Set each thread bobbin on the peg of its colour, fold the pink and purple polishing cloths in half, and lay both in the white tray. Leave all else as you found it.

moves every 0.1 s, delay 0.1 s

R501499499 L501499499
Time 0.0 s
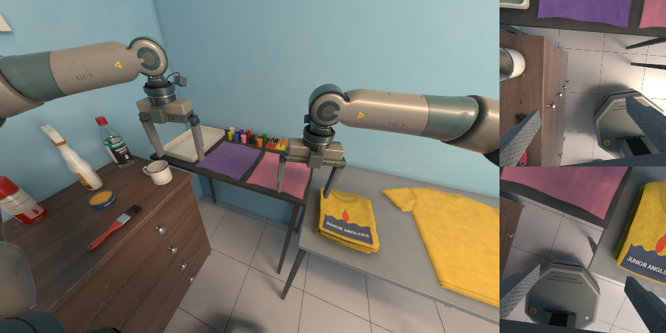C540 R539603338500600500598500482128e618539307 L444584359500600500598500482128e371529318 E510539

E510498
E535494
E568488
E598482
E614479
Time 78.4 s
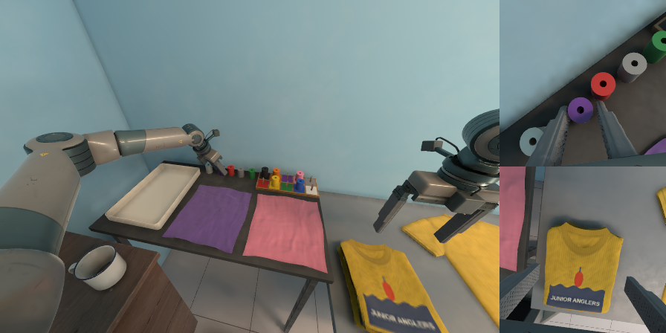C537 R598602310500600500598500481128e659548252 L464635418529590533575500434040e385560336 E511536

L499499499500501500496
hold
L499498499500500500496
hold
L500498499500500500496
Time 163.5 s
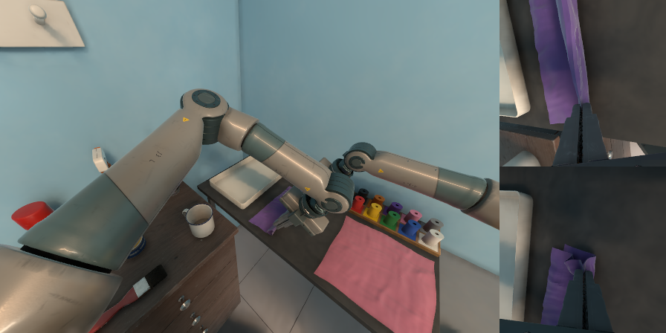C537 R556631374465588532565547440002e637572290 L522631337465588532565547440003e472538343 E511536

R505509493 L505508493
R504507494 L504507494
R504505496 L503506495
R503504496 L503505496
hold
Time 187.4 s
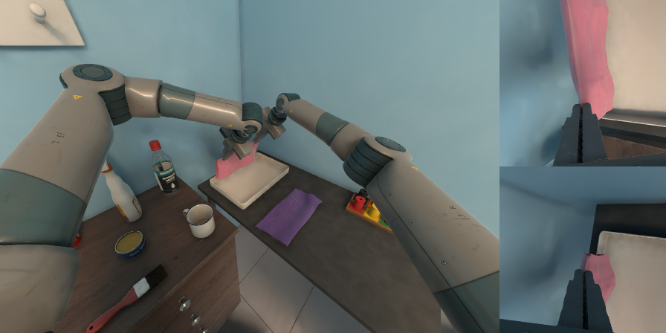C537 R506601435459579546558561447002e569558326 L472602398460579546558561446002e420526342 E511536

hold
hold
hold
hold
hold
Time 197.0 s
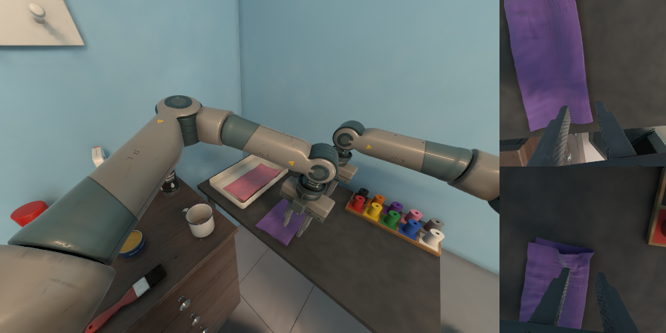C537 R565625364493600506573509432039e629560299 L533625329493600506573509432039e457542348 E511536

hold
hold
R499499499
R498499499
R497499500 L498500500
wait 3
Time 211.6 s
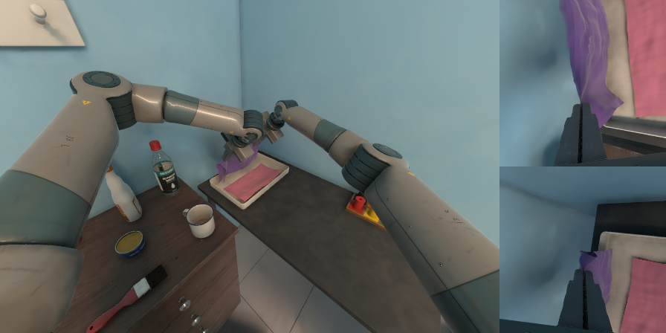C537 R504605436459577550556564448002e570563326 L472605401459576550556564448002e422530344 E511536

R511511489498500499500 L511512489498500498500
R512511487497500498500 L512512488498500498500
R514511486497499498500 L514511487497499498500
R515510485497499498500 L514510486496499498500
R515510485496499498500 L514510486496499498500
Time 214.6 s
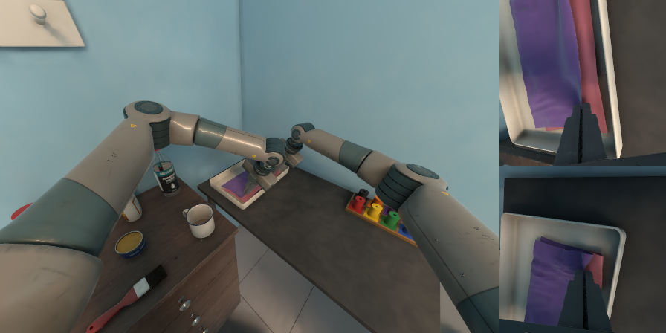C537 R528633414469591529566542438002e592573320 L496633379469591529566542438002e436546349 E511536

hold
hold
R500499499
hold
R499499499
R499499499
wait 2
R500499499500500500512 L500499499500500500512
R500498499
L500498499
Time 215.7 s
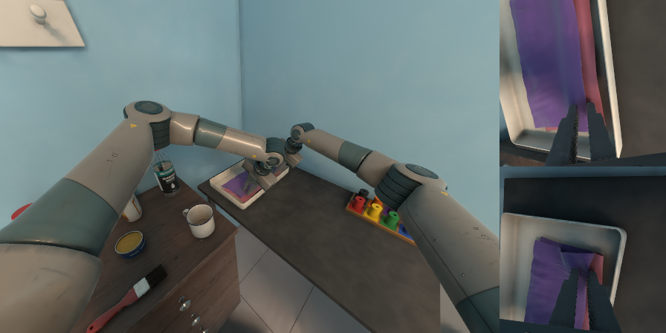C537 R527633414469591529566542438014e591573321 L496633379469591529566542438014e436546349 E511536

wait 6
L499499499
hold
hold
R501493497500500499500 L501494498
R503487496 L503488497499500499500
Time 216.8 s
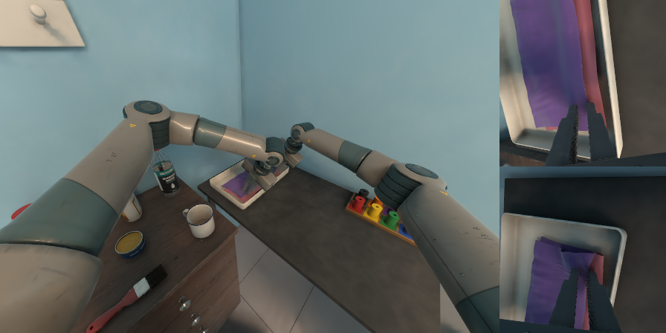C537 R527633414469591529566542438014e591573321 L495632379469591529566542438014e436545349 E511536

R505477494499500498500 L505479494
R508470491498500498519 L507472492498500498518
R510463489497500497500 L509465489498500497500
R512460486497500497538 L510460487497499497524
R513458484497499497500 L510459485497499497500
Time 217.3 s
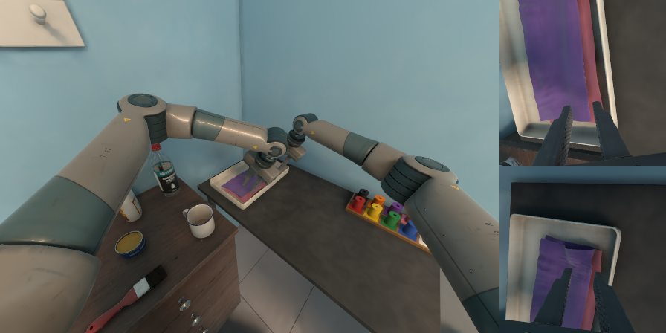C537 R530623412471592527567539437048e593568320 L498623377471592527567540437046e435541348 E511536

R514459482498499497531 L510459483497500498532
R515460480498500498500 L510460481498500498500
R515461478498500498529 L510461479499500499531
R515464477 L509463478499500499500
R514466477499500499513 L509466478499500499513e506480494
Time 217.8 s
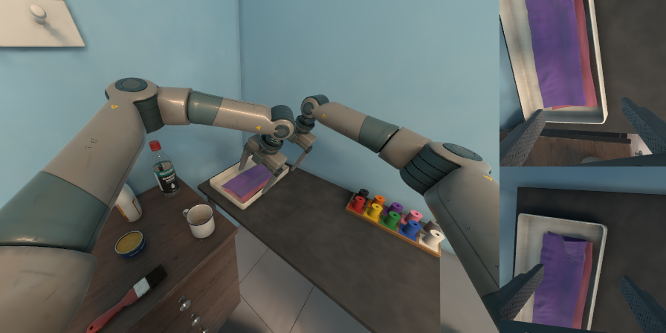C537 R535608405474594524568535436115e599558318 L502608371474593524569536436116e435533347 E511536

R512473479 L507472480e505482494
R509479483 L505479484
R506488489 L503487489
R503494494
hold
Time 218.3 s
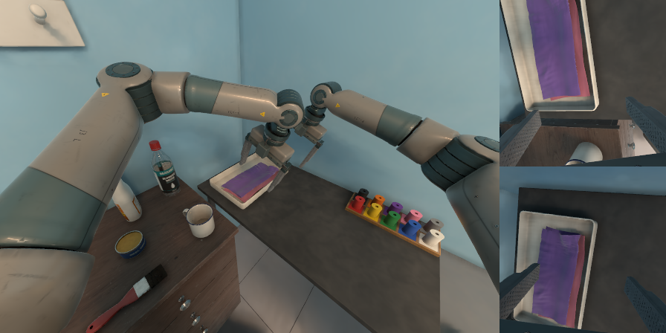C537 R539599399475594524569535436128e605553315 L504599365475594524569535436128e437526345 E511536

hold
hold
hold
hold
hold
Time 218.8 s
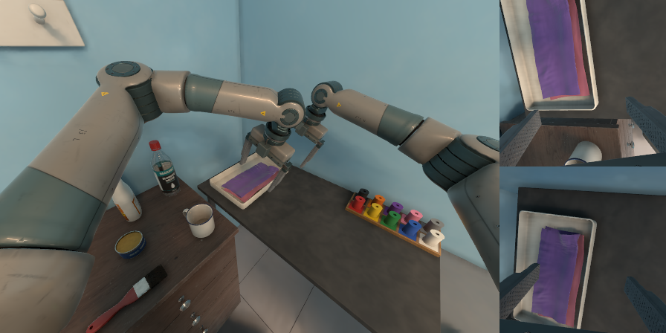C537 R540599398475594523569534436128e606553315 L504598364475594523569535436128e437525344 E511536

hold
hold
hold
hold
hold
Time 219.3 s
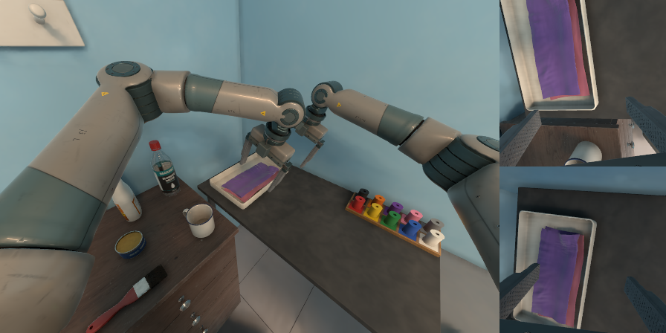C537 R540599398475594523569534436128e606553315 L504598364475594523569535436128e437525344 E511536

done
